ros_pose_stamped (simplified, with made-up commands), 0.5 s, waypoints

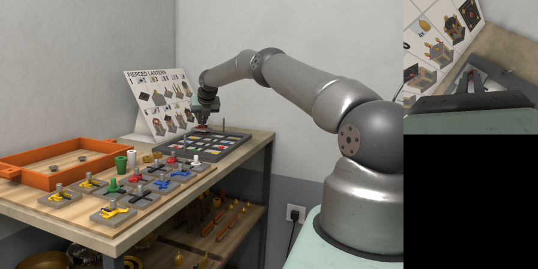R 668 -594 68, 39 -49 -78, -79 -61 0, 12. Base. Camera 52 559 328, 46 -86 -24, -88 -47 1
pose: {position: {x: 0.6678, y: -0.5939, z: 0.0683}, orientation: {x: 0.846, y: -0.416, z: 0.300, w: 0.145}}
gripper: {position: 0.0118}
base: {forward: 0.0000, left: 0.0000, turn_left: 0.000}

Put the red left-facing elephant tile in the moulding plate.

pose: {position: {x: 0.6668, y: -0.5922, z: 0.0483}, orientation: {x: 0.846, y: -0.416, z: 0.300, w: 0.145}}
gripper: {position: 0.0000}
base: {forward: 0.0005, left: 0.0000, turn_left: 0.000}
